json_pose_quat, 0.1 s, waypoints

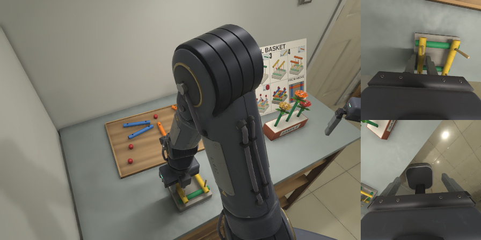R 441 -58 1049, 0 0 -100, 0 -100 0, 110. L 219 404 875, 0 1 -100, 69 -72 -1, 26. Base. Camera -128 320 1557, 67 17 -72, 28 -96 4
{"right": {"position": [0.441, -0.058, 1.049], "rotation": [0.001, 1.000, 0.000, -0.001], "gripper": 0.110}, "left": {"position": [0.219, 0.404, 0.875], "rotation": [0.004, -0.929, -0.371, -0.001], "gripper": 0.026}, "base": [0.000, 0.000, 0.000]}

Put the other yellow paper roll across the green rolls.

{"right": {"position": [0.442, -0.058, 1.049], "rotation": [0.000, 1.000, 0.000, -0.001]}, "left": {"position": [0.220, 0.405, 0.875], "rotation": [0.002, -0.929, -0.371, 0.002], "gripper": 0.029}, "base": [0.000, 0.000, -0.001]}
